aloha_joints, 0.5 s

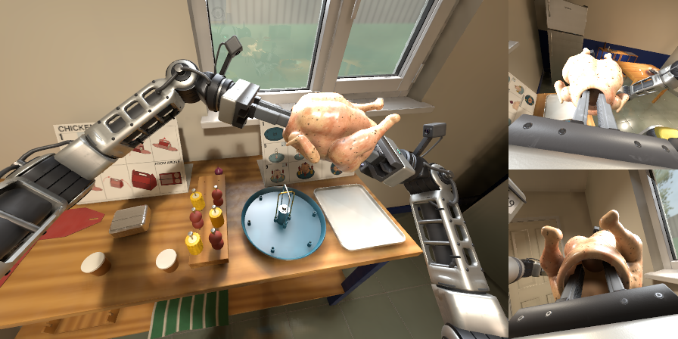R joints 20 21 0 98 -49 72 -67, 447 -135 377, 8 91 41, 100 -9 0, 34. L joints 68 33 -52 93 -56 61 -49, 458 -20 403, -11 -96 -26, -99 11 0, 16. Torso joints 475. Base. Head 6 41. Camera 125 9 556, 75 8 -66, 11 -99 0
[1.183, 0.569, -0.910, 1.622, -0.971, 1.059, -0.854, 0.14, 0.354, 0.372, 0.005, 1.709, -0.858, 1.261, -1.168, 0.31, 0.475, 0.000, 0.000, 0.000, 0.108, 0.718]

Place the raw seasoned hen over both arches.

[1.186, 0.570, -0.909, 1.624, -0.971, 1.057, -0.850, 0.24, 0.351, 0.364, 0.006, 1.713, -0.851, 1.259, -1.173, 0.53, 0.476, 0.000, 0.000, 0.000, 0.108, 0.718]
